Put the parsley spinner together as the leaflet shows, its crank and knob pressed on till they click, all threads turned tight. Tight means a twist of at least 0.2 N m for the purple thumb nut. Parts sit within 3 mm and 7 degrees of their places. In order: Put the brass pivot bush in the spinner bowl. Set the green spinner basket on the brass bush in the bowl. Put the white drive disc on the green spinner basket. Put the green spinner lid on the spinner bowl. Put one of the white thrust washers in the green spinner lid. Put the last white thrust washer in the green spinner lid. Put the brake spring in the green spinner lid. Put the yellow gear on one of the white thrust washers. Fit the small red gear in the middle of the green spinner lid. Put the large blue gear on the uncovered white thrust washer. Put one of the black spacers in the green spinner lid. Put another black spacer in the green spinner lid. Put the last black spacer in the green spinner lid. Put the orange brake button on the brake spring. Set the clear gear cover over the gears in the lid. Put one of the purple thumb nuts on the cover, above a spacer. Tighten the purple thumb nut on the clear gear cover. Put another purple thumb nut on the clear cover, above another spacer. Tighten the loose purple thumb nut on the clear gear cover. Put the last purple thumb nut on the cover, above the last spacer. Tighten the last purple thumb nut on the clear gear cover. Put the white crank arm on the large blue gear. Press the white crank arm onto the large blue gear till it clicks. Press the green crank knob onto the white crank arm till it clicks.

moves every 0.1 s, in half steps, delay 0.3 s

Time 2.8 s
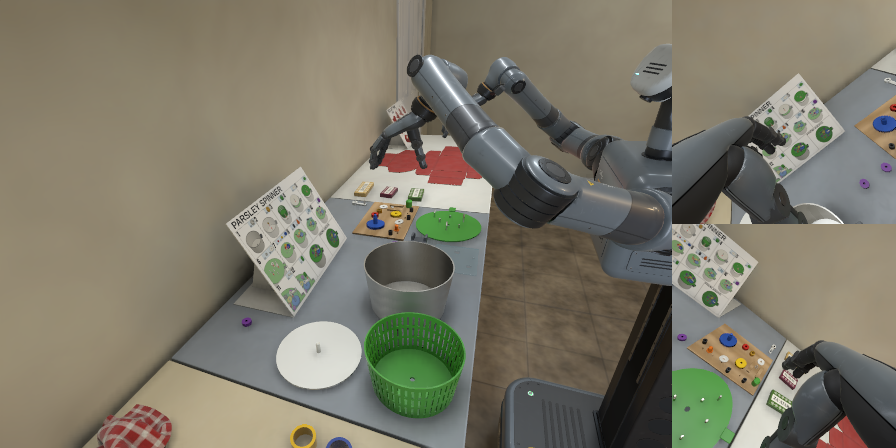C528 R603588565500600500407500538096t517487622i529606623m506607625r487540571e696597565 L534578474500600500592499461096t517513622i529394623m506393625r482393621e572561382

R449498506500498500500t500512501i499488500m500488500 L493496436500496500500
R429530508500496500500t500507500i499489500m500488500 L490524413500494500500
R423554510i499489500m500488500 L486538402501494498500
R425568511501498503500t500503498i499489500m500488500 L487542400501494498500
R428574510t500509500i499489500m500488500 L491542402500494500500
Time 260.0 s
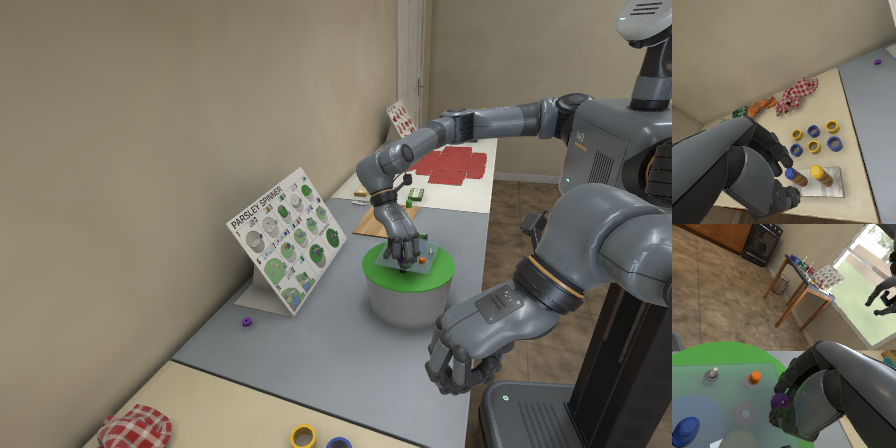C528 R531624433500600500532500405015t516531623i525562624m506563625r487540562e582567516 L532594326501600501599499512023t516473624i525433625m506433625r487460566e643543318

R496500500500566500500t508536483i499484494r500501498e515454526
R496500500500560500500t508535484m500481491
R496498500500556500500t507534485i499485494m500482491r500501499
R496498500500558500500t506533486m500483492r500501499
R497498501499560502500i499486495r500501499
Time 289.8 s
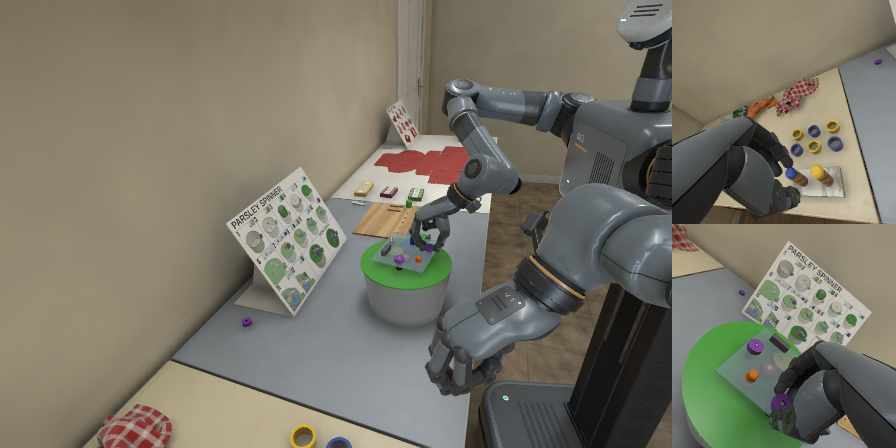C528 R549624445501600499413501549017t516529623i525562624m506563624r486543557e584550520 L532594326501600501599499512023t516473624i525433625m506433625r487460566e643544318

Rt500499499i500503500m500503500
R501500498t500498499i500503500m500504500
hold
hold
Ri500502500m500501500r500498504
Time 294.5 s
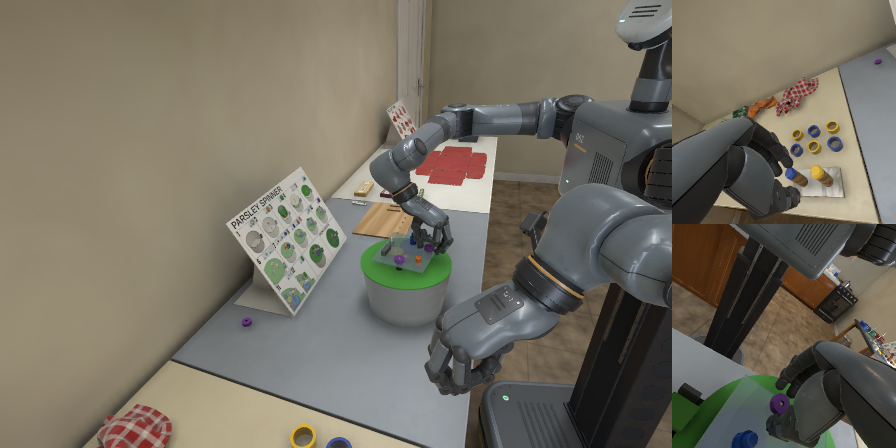C528 R549624445500600499589500453031t516523624i526570625m506570624r487540566e584565521 L532594326501600501599499512023t516473624i525433625m506433625r487460566e643544318

R500500504502498501500
hold
hold
hold
Rt500504500i500496500m500498501
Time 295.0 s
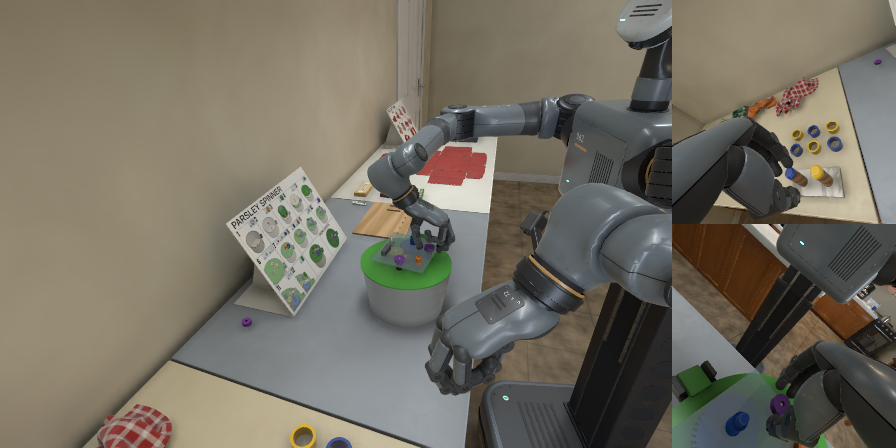C528 R549623446499600500597501477031t516523624i526570625m506570624r487540566e581565513 L532594326501600501599499512023t516473624i525433625m506433625r487460566e643543318

Rt500506500i499494500m500496501
Rt500506500i499494500m500495500
Rt500501500i500495500m500494500
Rt501504499i500498499m500498499
Rt501511497i500496498m500497498r500500498
Rt502519494i499493497m500494497r500500497
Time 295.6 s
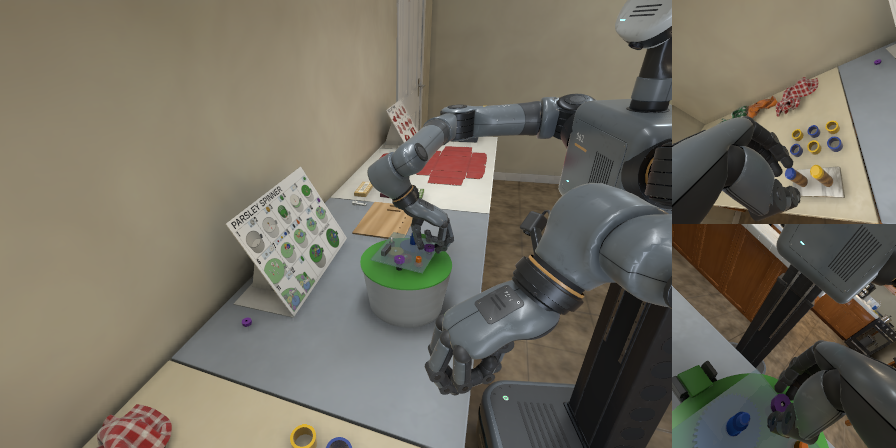C528 R549624446499600500597501476023t516527624i525565625m506567625r487540566e581565513 L532594326501600501599499512023t516473624i525433625m506433625r487460566e643543318

Rt502521493i499491497m500492497
R502500501500504500500t503519494m500492497r500500497
R502498501500526500500i499489497m500491497r500500497
R502498501500550500500e511496540
R500500500500574500500r500500497
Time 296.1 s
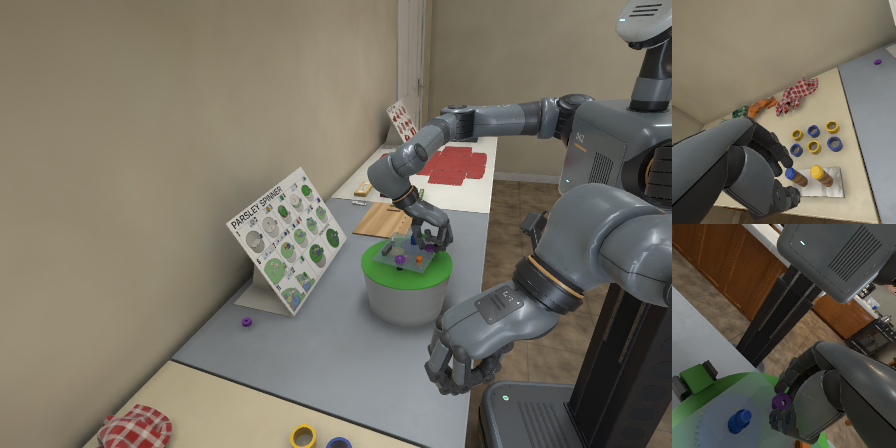C528 R549624446499600500597501476017t516530623i525564624m506564624r487540564e581565513 L532594326501600501599499512023t516473624i525433625m506433625r487460566e643543318

R500500500500592500500e529488578
R500500500499600502500
R500500500499600502500t502519494i499490497r500501498e545472581
R500500500497594501500
R497500501497586501500
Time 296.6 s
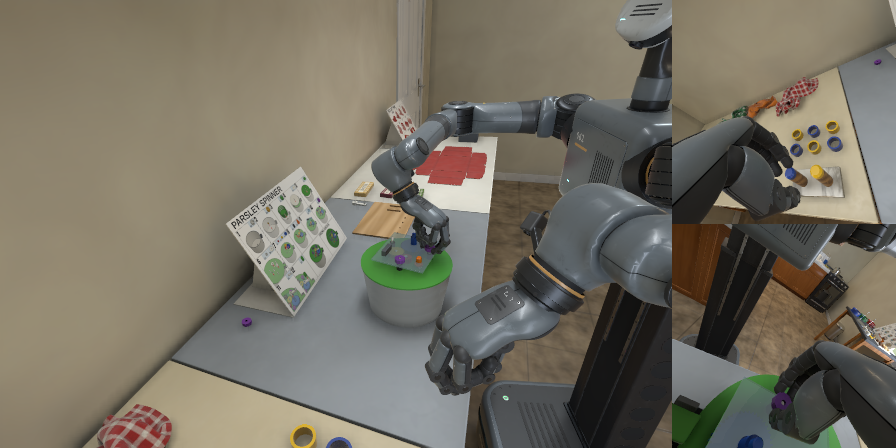C528 R549624445500600501572501430017t516530623i525563624m506563624r487540559e585563525 L532594326501600501599499512023t516473624i525433625m506433625r487460566e643543318

R497500501499576502500r500501499e532454536
R497500501499566502500
R496500500500560500500
R496500500500554500500
R497500501499552502500
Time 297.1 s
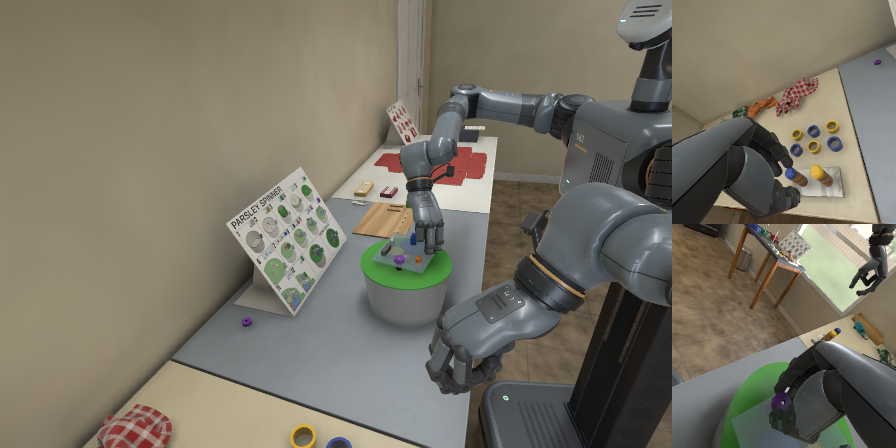C528 R550624445500600500496500400017t516530623i525563624m506563624r487541557e595554541 L532594326501600501599499512023t516473624i525433625m506433625r487460566e643544318

R497500503499552502500
R497500503500558500500
R496500500500566500500
R496500500499574502500
R495500502499584502500e477526477
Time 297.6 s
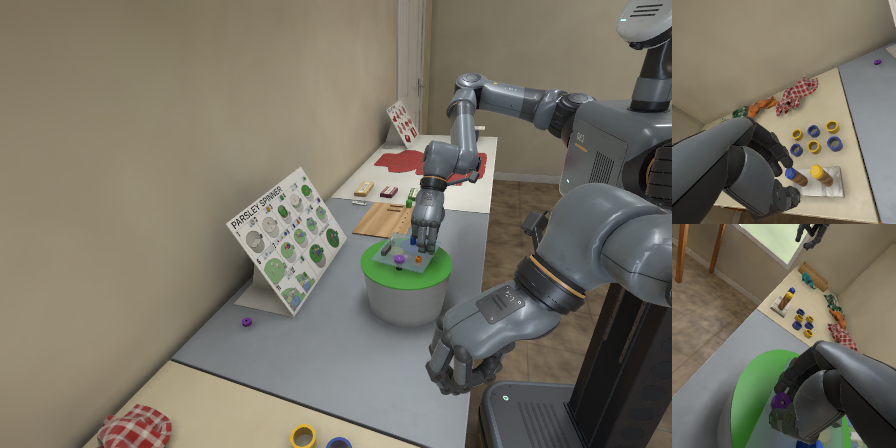C528 R550623445501600500452500412017t516530623i525563624m506563624r487542557e599550544 L532594326501600501599499512023t516473624i525433625m506433625r487460566e643544318

R495500502500592500500
R495500502500598500500
R496500505500600500500e454514432
R496500505502598501500
R498498505502584501500 L498500504
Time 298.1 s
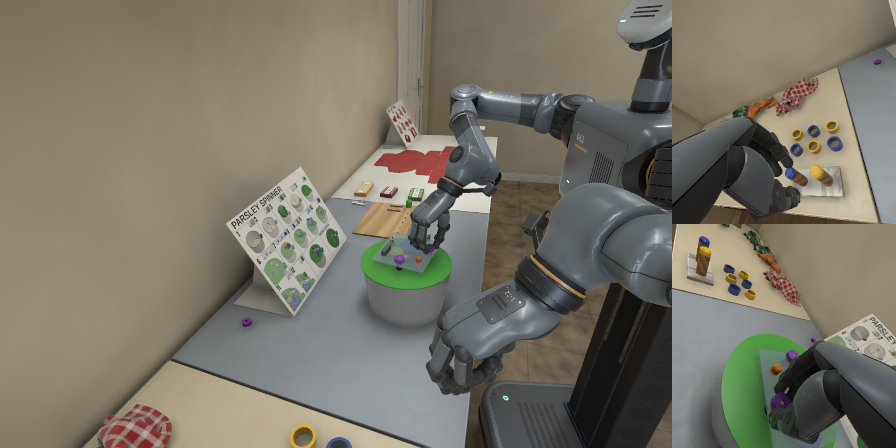C528 R550624445502600499407501462017t517530623i525563624m506563624r487542557e594557540 L532594326501600501599499512023t516473624i525433625m506433625r487460566e643544318

R498500504502564501500t501515496i499493498m500495498r500501500e476512446
R498500504503536499500t500505499i500498499m500498499r500501500
R498500504501512498500t500499500i500501500m500501500r500499500
Ri500502500r500499500
R501500503t501500499i500502500m500502500
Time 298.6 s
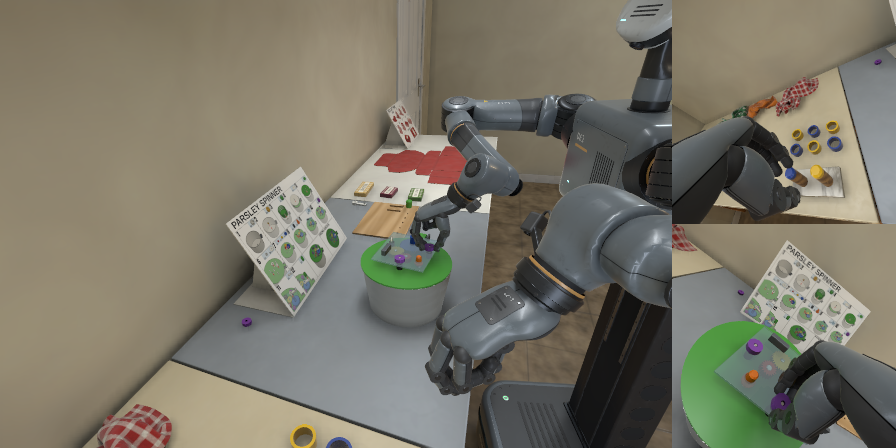C528 R549624445500600499413501550017t516529623i525563624m506562624r486542557e584562523 L532594326501600501599499512023t516473624i525433625m506433625r487460566e643544318

R500500500t500499499i500503500m500503500 L501500498
Rt500497499i500505500m500505500r500500502
R501500498t500497500m500505500r500499505
Ri500503500r500499505
Rt500500501r500499506
